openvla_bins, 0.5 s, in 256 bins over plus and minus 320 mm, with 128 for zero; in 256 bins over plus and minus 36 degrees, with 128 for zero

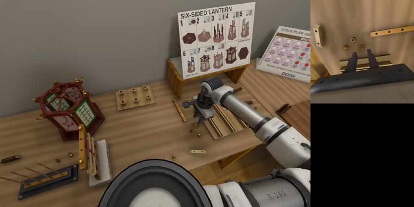R 211 75 719, 0 62 79, -39 -73 57, 30. Base. Head 0 52. Camera 679, 0 -62 -79

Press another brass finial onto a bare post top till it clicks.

128 136 139 128 128 128 70 128 128 128 128 128
